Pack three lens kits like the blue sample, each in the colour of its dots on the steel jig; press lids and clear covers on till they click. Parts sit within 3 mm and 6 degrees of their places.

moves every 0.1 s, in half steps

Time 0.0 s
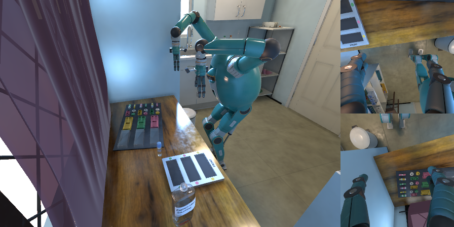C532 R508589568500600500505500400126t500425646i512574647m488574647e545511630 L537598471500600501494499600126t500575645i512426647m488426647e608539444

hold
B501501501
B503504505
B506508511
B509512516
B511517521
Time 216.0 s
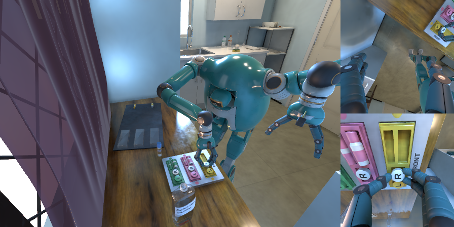C532 R539661391506598480597499526022t500480645i512519646m488519646e490595462 L601598358500600501432499573126t500575645i512426647m488426647e672539382

R502502491535500509500
R501504493533500508500
R501504496520500504500
R501504499
R500504500501500501500
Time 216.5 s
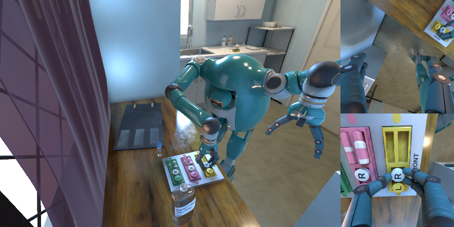C532 R540661390502600502596498526022t500480645i512519646m488519646e501592453 L601598358500600501432499573126t500575645i512426647m488426647e672539382

hold
hold
hold
Rt500506499i500495499m500495499
Rt500502500i500498500m500498500
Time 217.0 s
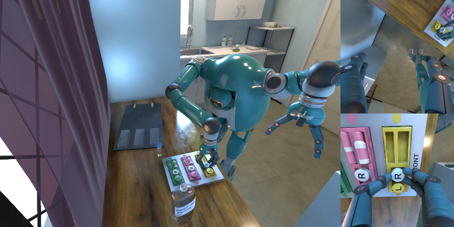C532 R540661390501600502596499526022t500480645i512520646m488519646e501592453 L601598358500600501432499573126t500575645i512426647m488426647e672539382

Rt500499500i500501500m500501500
Rt500498500i500502500m500502500
R499504499t500497500
Rt500498500m500502500
hold
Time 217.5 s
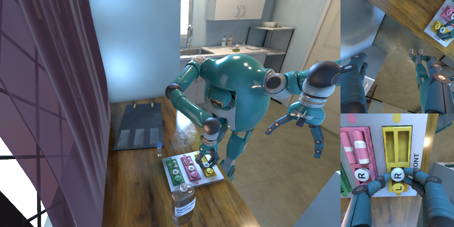C532 R540661390501600502596498526027t500477645i512522646m488521646e501592453 L601598358500600501432499573126t500575645i512426647m488426647e672539382

hold
R500500500
R500490500499500501500i500501499
R500478500497500503500i500500499m500502500
R500480500t500499500i500501500
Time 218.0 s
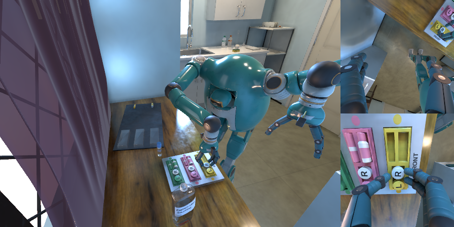C532 R540659390500600501596500526028t500477645i512522645m488522646e501591453 L601598358500600501432499573126t500575645i512426647m488426647e672539382

R501490501
Ri500501501
hold
Rt500499500
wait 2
R500510500500504500500
